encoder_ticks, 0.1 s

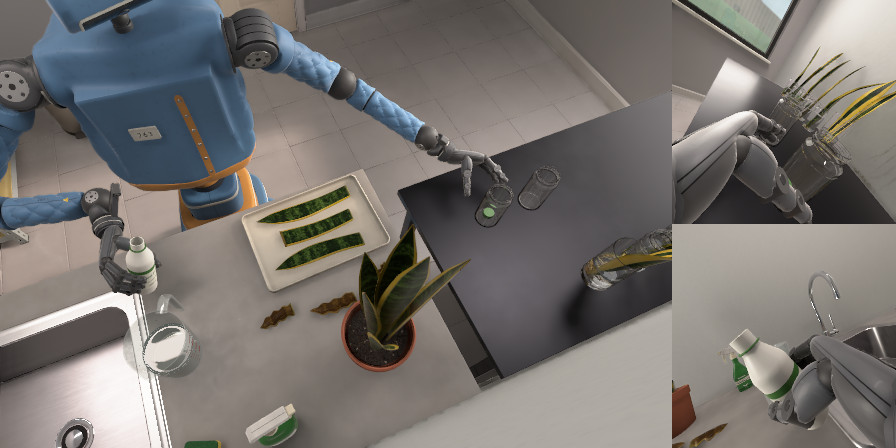R joints 42 51 -80 136 -40 -67 150, 456 -101 269, 62 71 -33, 78 -53 33, 37, tips 16 17 123, 26 69 125, 6 73 125, -15 76 121. L joints -13 40 33 61 32 0 90, 362 806 90, 93 10 -34, 10 -99 0, 96, tips 17 13 122, 29 -106 123, 6 -107 125, -18 -107 121. Torso joints 395. Camera 893 224 1134, -45 11 -89, 27 96 -1
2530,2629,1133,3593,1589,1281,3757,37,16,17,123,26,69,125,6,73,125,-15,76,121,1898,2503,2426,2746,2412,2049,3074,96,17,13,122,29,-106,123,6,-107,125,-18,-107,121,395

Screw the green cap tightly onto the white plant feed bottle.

2531,2629,1133,3594,1590,1281,3756,22,18,48,115,25,51,120,6,62,122,-15,73,120,1915,2507,2414,2729,2412,2053,3072,92,17,5,124,29,-102,124,6,-104,125,-18,-102,121,395
